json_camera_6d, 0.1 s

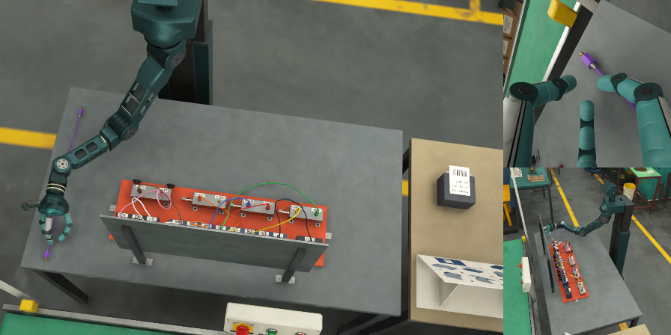R -681 241 1903, -11 96 26, 2 -26 97, 31, tips 0 -24 153, 20 12 152, -21 12 152. Base. Camera 1927, 6 -38 -92
{"arm": {"position": [-0.681, 0.241, 1.903], "rotation": [-0.994, -0.112, -0.013, 0.016, -0.261, 0.965], "gripper": 0.031, "thumb": [0.000, -0.024, 0.153], "index": [0.020, 0.012, 0.152], "middle": [-0.021, 0.012, 0.152]}, "base": [0.000, 0.000, 0.000]}

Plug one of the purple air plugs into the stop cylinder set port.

{"arm": {"position": [-0.682, 0.242, 1.902], "rotation": [-0.993, -0.113, -0.016, 0.014, -0.261, 0.965], "gripper": 0.031, "thumb": [0.000, -0.024, 0.153], "index": [0.021, 0.012, 0.153], "middle": [-0.021, 0.012, 0.152]}, "base": [0.000, 0.000, 0.000]}
